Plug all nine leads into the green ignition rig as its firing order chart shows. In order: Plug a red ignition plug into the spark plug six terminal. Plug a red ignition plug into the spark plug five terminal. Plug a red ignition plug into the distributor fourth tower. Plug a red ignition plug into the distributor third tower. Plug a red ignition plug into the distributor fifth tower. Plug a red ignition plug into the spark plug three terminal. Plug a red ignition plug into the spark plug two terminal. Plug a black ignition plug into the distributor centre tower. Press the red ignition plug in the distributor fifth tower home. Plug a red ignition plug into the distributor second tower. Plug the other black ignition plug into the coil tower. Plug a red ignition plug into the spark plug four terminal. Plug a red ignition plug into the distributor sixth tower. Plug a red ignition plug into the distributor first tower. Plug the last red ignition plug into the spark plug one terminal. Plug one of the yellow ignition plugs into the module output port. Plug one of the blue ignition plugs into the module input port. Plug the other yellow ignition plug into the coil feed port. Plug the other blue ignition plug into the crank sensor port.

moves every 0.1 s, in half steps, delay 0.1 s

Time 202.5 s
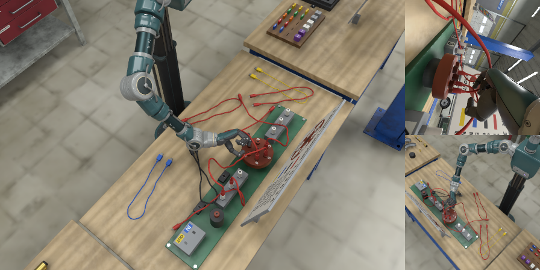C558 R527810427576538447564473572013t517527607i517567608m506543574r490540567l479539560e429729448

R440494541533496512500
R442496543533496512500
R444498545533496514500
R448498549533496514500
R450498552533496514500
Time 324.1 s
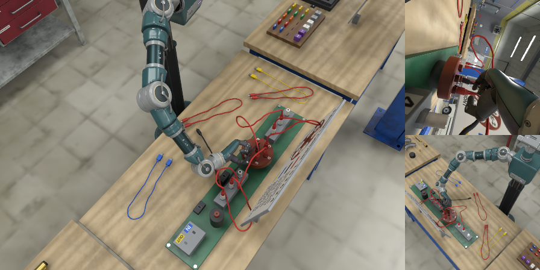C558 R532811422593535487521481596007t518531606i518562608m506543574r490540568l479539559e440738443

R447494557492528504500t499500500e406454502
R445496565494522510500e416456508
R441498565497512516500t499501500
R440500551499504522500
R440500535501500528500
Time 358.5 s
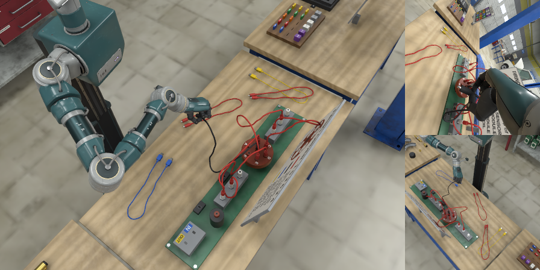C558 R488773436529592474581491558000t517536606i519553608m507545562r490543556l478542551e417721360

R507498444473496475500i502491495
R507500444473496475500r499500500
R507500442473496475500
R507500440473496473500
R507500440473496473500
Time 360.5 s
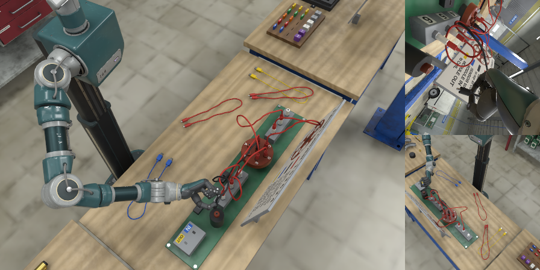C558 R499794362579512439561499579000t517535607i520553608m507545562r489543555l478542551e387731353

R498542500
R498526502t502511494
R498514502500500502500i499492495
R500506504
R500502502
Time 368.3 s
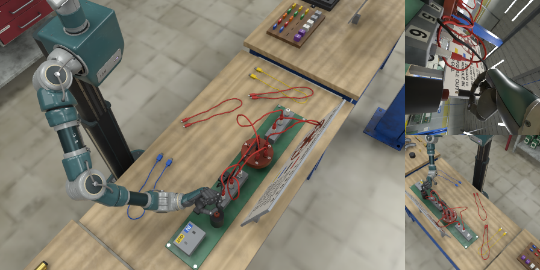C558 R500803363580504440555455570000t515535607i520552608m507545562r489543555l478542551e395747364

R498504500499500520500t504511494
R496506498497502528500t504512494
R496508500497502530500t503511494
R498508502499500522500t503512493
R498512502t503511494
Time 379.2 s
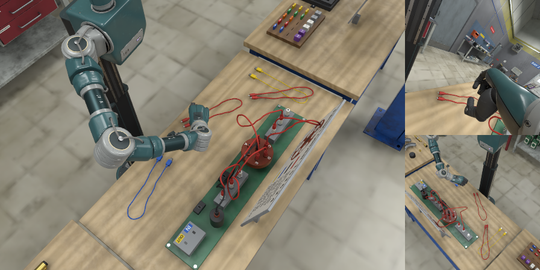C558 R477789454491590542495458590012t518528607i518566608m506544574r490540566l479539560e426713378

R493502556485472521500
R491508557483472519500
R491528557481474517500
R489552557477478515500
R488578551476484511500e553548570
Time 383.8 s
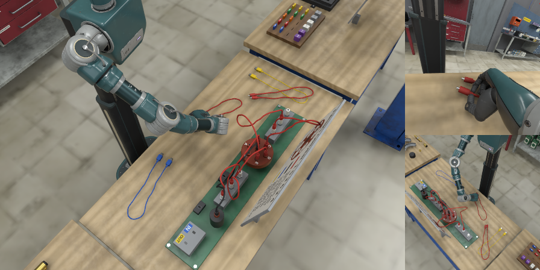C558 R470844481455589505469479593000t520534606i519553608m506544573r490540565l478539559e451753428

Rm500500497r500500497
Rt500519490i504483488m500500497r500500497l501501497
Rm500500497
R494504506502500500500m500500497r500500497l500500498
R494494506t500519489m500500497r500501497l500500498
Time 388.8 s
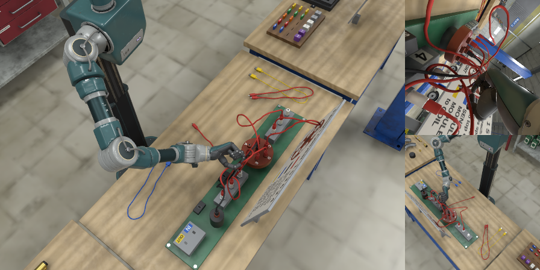C558 R524802406578512439562500579000t518536607i519553609m507545562r490543555l478542551e420736384

R498506502
R500502502
R500500504
hold
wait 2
R502506504494504492500
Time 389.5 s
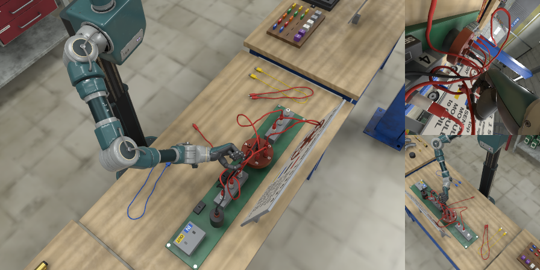C558 R524804406578512439561500579000t518536607i519553609m507545562r490543555l478542551e421737385

R504514506489508484500
R504518508487508481500t501511494i502489493
R502516506487508481500t501510495i502490494
R500516506
R500514504498502496500
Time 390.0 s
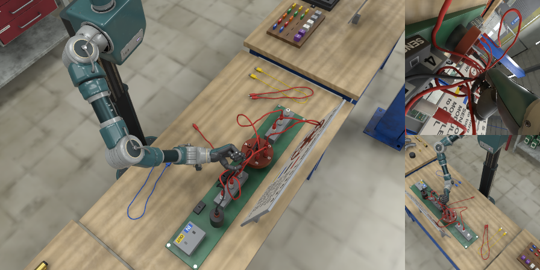C558 R525807407575496434566498575000t518536607i520553609m507545562r490543555l478542551e424746393

R500512502
R498510504
R498508504
R500508502
Rt501512493i502488492
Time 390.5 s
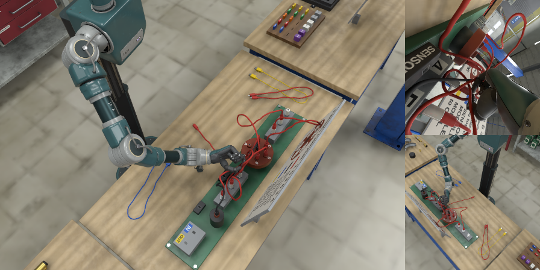C558 R525809407575495434566497575000t518536607i519553609m507545562r490543555l478542551e424748394

Rt502514492i503487491
Rt502516491i503485489
Rt503517490i504484488
R498502504t503519488i504482486
Rt503520488
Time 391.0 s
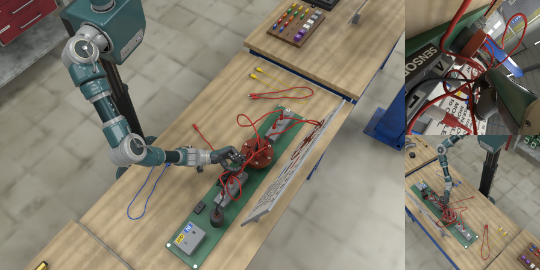C558 R525810407575495434566498575000t517536607i519553609m507545562r490543555l478542551e424748394

hold
hold
hold
R492506502502500498500
R486510503504500496500
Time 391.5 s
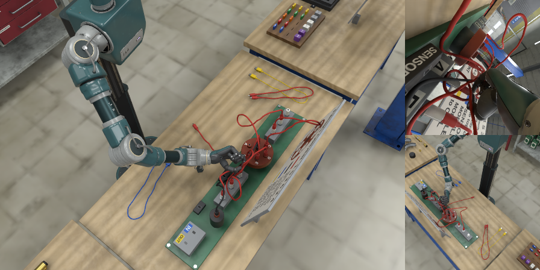C558 R525810407575495434566497575000t517536607i519553609m507545562r490543555l478542551e424748394

R486516503504500496500
R490522502504500498500
R492524502504500498500
R492526502
R494522502
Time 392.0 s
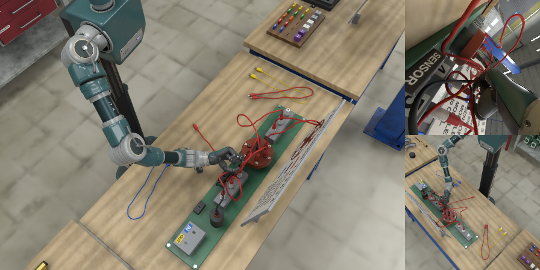C558 R523812407574494433566492575000t516537607i519553609m507545562r490543555l478542551e424751397

hold
hold
R496510502498500504500
R498502504496500506500e502490492
R500496504496500506500i505480485
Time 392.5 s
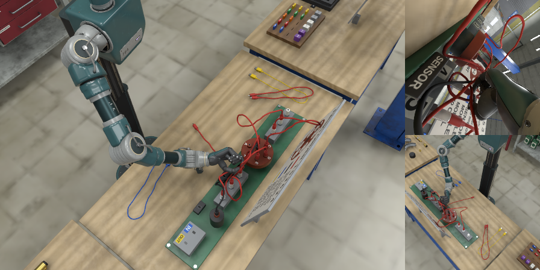C558 R523812407574494433566492575000t516537607i519553609m507545562r490543555l478542551e424751396

R500494504
R500492504498500500500
Rt503518489i504482487
Rt502514492i503486491
hold
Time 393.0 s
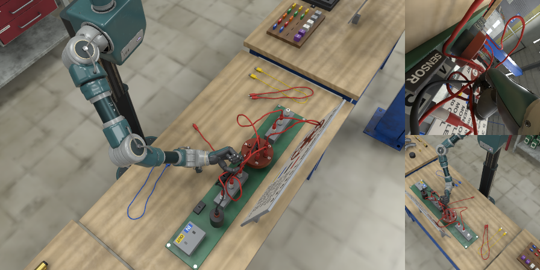C558 R523812407575496434566496575000t517537607i519553609m507545562r490543555l478542551e424749395

R498496502i503486490
R498498502t501509494i502492493m500500503r500499502l500499501
Rt501500498i500504497m500499506r500498506l501498505
Rt500492500i499512499m500499510r500499506l500499506
Rt500492501i499513500r500498508l501498507
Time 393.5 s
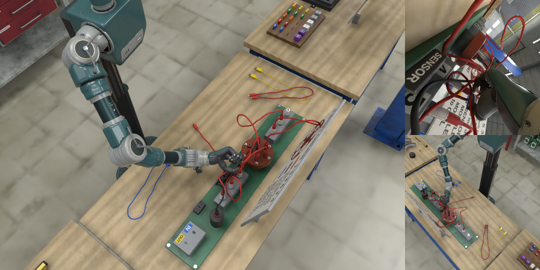C558 R523811407575495434566495575000t518535606i519557607m507544568r490541560l478540555e424749395

R496498504t499490502i498512501m499500505
R490494506t500494500i499508500m499500503
R480486511t500496499i499505500
R475476517500500502500m500500501
R473468523502502508500i499500500
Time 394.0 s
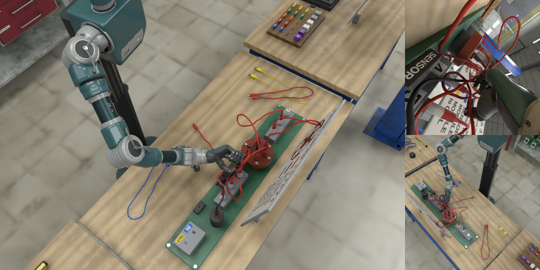C558 R520808409575496434566496575017t517525606i517570608m506544574r490540566l479539559e421747392

R473462529505504514500t500501500i500497500
R468466540511506522500t501501500i501496500
R464474548517508529500t500502500e483474477
R464484550519508531500t500502500i500498500e491476482
R464490550519508531500t500502500e495482488
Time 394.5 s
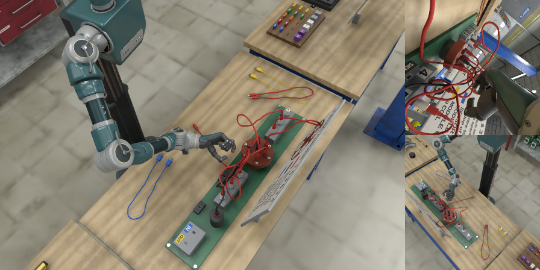C558 R512802417570517431570501571014t517526606i518567608m506544574r490540566l479539559e416742386

R464492548521508529500e498488492
R466494546523510529500e504488494
R466498546523510529500e508490496
R468498546523510527500e510492498
R470498543523510527500e510492500
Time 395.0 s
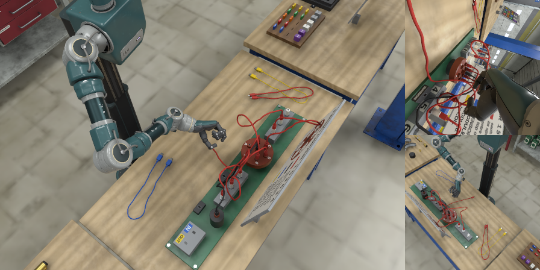C558 R501802431554551433575507566012t517528606i517566608m506544574r490540566l479539559e417738384

R470500543525510527500e510492500
R468500544525510527500e512492499
R470498543525510525500
R472498541527510525500
R472500541527512525500
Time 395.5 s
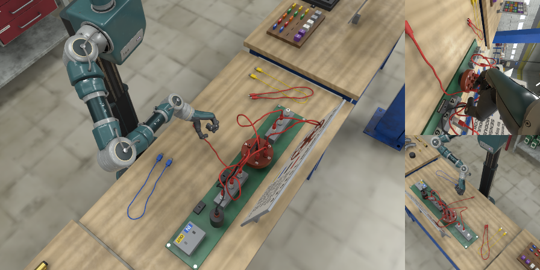C558 R493802441535575443578511562012t517528606i517566608m506544574r490540566l479539559e419737384

R472500541527512525500
R472500541529510523500
R472500539529510523500
R474500537529512523500e502494498
R476500537529512521500e500494498
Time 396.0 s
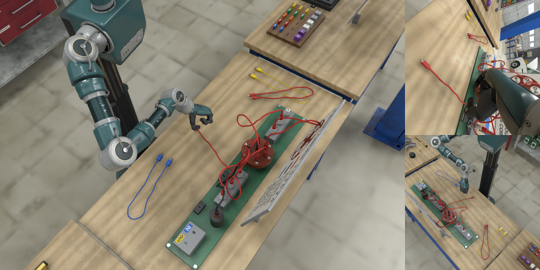C558 R484803453509594466582513556012t517528606i517566608m506544574r490540566l479539559e421736384

R478500537529512521500
R476502535531510521500
R476500535531510519500
R476504533531512519500
R478510533533512518500
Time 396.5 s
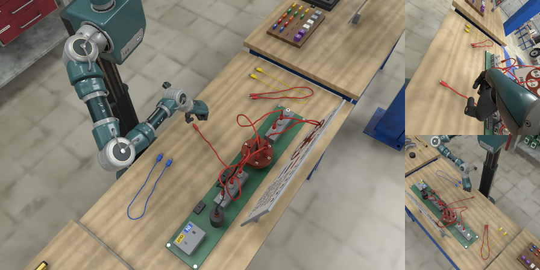C558 R476804463489599494585513551012t517528606i517566608m506544574r490540566l479539559e418737384

R480522533533510516500
R481536531533508514500
R485562527531508513500
R489584521528508509500
R494588510518504503500e495528516
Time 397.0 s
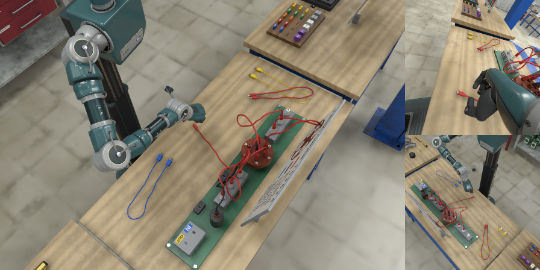C558 R472815471477595522587510548012t517528606i517566608m506544574r490540566l479539559e414741385

R500578502510502500500e505520516
R504560500
R502544500
R500526500500500498500
R500514500
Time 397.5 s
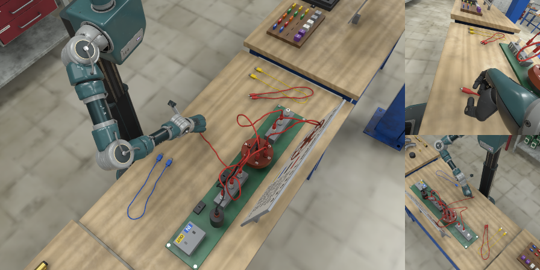C558 R472832471477593529588507548012t517528606i517566608m506544574r490540566l479539559e414748390

R500506502
hold
R500502502
R498500502
hold
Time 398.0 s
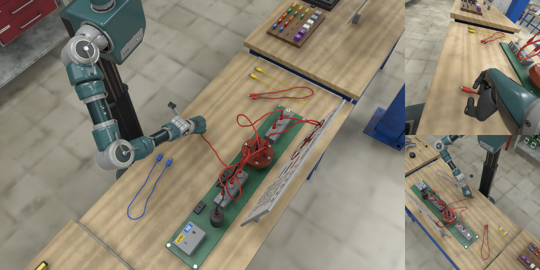C558 R472833471477593529588507548012t517528606i517566608m506544574r490540566l479539559e414748390

hold
hold
R519520513504500502500
R533540520508500506500
R527542515506500504500
R510534506
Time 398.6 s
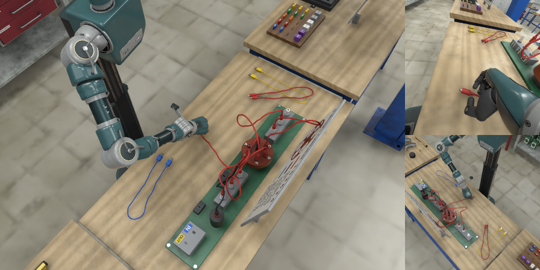C558 R477838474475591533587507548012t517528606i517566608m506544574r490540566l479539559e422749394

R498526502
R496518500
R498512502
R500506504
hold
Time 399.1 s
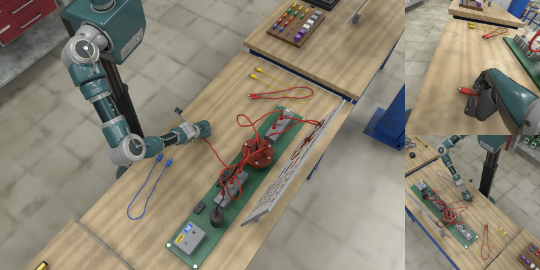C558 R477844474475591533588507548012t517528606i517566607m506543574r490540566l479539559e423751396

hold
R498502502t500502500i500498500
R500502500t500504500i500496500
hold
R498502502t500503500i500496501
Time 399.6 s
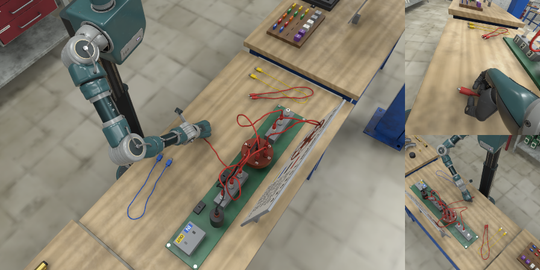C558 R477844474475591533588507548008t517530606i518563607m506543574r490540566l479539559e423750396

Rt500502500i500496501
Rt500502500i500496501
Rt500503500i500495500
Rt500503500i500495500
Rt500503500i500495500
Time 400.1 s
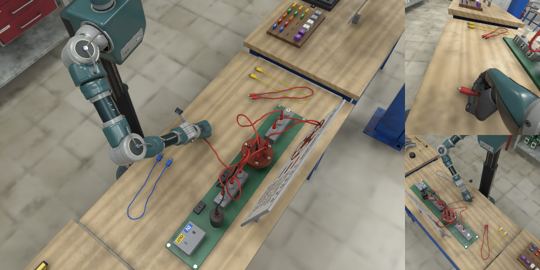C558 R477844474475591533588507548002t517534607i518557608m506543574r490540566l479539559e423751396

Rt500502498i500498499
Rt501509494i502491495m500500497r500501498l500501498
Rt502516490i503485490r500500497l501500497
Rt502516491m500500497l501500497
Rt501511495i501490495m500500497r500500497l501501498
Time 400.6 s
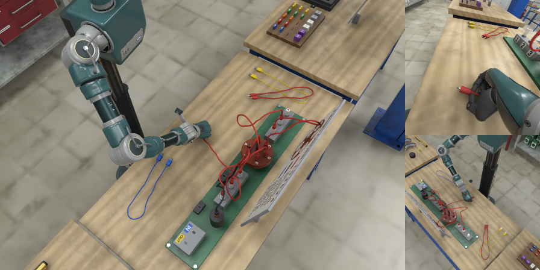C558 R477844474475591533588507548000t518536605i520554606m506543572r491540563l479539557e423751396

Rt501507497i501493497m500500497r500500497l500500498
Rm500500497l500500498
Rt501508496m500500497r499500497l500500498
Rm500500497l500501498
Ri500492496m500500497r500501497l500501498
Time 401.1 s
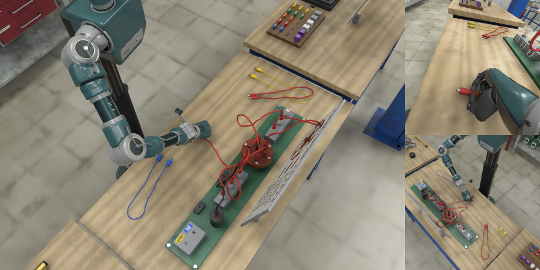C558 R477844474475591533588507548000t516536606i520554607m506544567r490540559l479540554e423751396

R500498502
R500488502m500501498l500501498
R500476502m500501498r500501499
R498456502l500501499
R498438502m500501499r499501499
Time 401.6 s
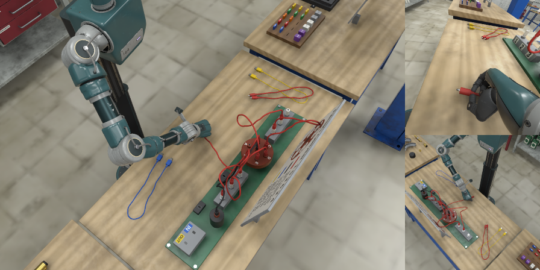C558 R477841474475591533588507548000t516536606i519554607m506545563r490541557l478541551e422749394

R500416502498500496500r499501499
R502400500494498494500t503511495i502490495r499502499e486462465
R506392496492496492500t503512494i503489494
R510392494490496490500t503514492i503487492r500501500
R512392491485496489500t503516491i503486491
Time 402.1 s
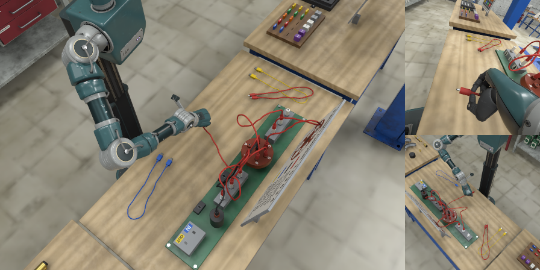C558 R479816472480594528587504549000t516536606i519554608m506545562r490543556l478542551e417740386

R516394489483494487500t504518490i504484490
R519398485481492485500t504519489i504484489
R521402483479492483500e517446479
R523412481477492481500e519448483
R525424479475492479500e517454487
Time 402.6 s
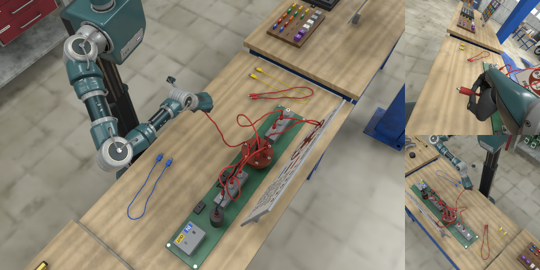C558 R484788466493599510585500553000t516537606i519554607m506545562r490543556l478542551e421727380

R527438479473492477500t503517490i503485490e516464493
R531450477471494475500t503512494i503489494r500500499e514472495
R533466474471494475500t502509496i501492496m500500499e512478497
R531478475473492475500
R531488475473492475500
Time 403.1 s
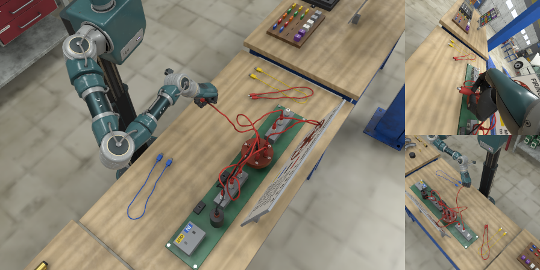C558 R493775458515598485581496559000t516536606i519554608m506545562r490543555l478542551e424720379

R533496474473494475500m500500501
R533500474473494473500
R533500474471494473500
R533500474473494473500
R535498476473494473500
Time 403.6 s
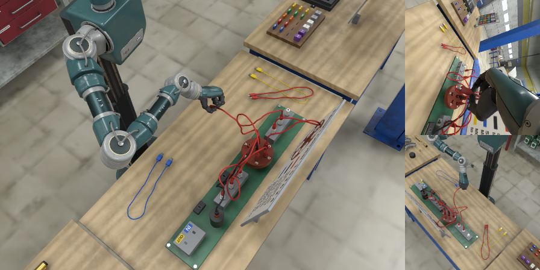C558 R503773449539585463576493565000t516536607i519554608m506545562r490543555l478542551e424722380

R535500474473494473500t503511494i502490494e500506502
R537500474473494473500t503510495i502491495
R537500474473494473500
R537500474473494475500t502511494
R539500472473494473500
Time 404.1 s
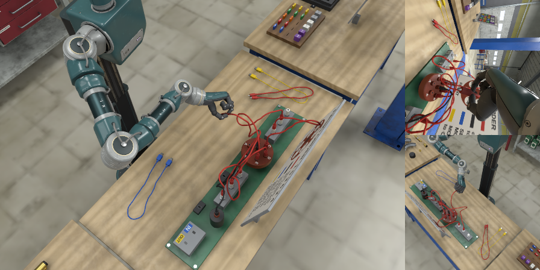C558 R513773442558564449571492570000t517536607i521554608m506545563r490543555l478542551e425725381

R539502474473494473500
R539506474473494473500t503512494i501489493
R543514472473494473500t503511495e500520510
R545534472473494475500t503512494e505530516
R543556476475494477500t503509496i502491495e505544526
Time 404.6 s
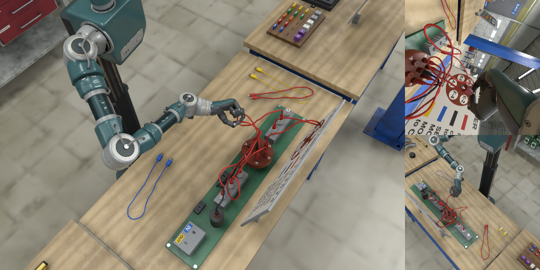C558 R526774432574530440565495576000t516537606i519553608m506545563r490543555l478542551e425732384

R535582480479494481500t503510495i502491494e508554534
R527594487483496487500t503512494i502489493e512554539
R518592493488498495500t503514492i501487491e512548539
R508578500t503515491i501485490e510536534
R502558502t503514492i501486491
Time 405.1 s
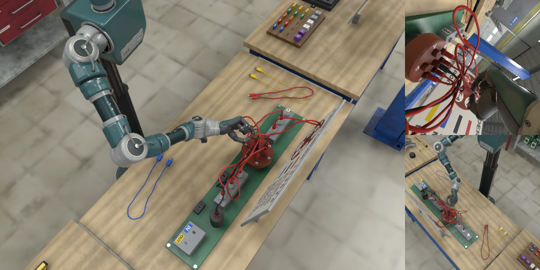C558 R534795428578512439562499579000t516537606i520554608m506545563r490543555l478542551e427745394

R500540502498500502500t503510495i501490494m500500499
R500526504t503511494
R500516502t502509496i501491495
hold
R498502502m500500501
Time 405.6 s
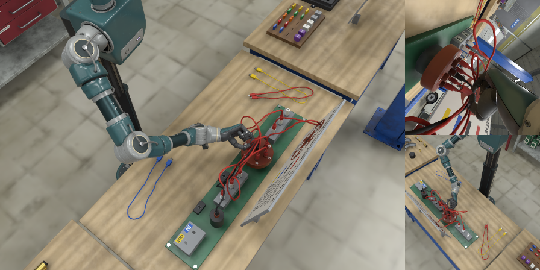C558 R535804428578512439562500579000t516537607i519553609m506545562r490543555l478542551e428748397

R498500504t503510495
hold
hold
hold
hold
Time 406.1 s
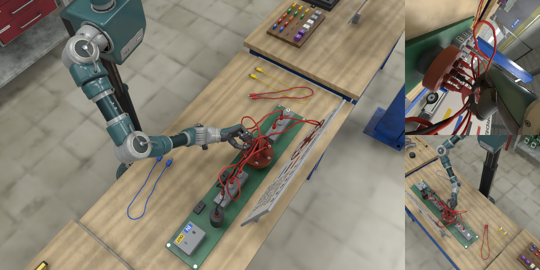C558 R534804428578512439562500579000t516537607i519554609m506545563r490543555l478542551e428748397

R502506504498500494500
R502514506495500486500
R502518506495500484500
R502516508495500486500t503512494i503489493
R500516506496500490500t503514493i503488492
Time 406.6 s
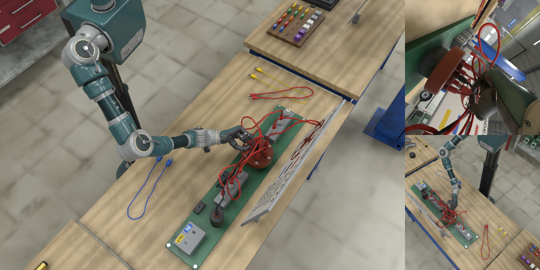C558 R535807429579502438562496579000t516537607i519553609m506545563r490543555l478542551e429753402

R500516504t503515491i503486490
R498512502t503514492i503487491
R498508502t502510495i502491494m500500499
R500508502
R500506502
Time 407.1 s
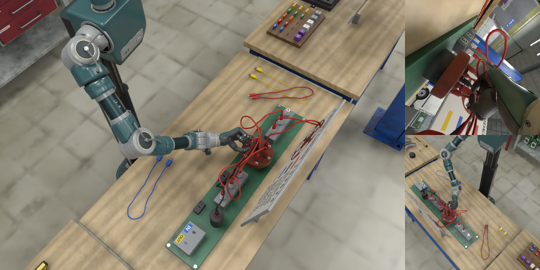C558 R535811429579500438561496579000t516537607i519554609m506545562r490543555l478542551e430755405

R500504504t503511494i502490493m500500501
Rt503513493i502488492
Rt503514492i502486491
Rt503516490i502485489
R498504500t504519488i503483487
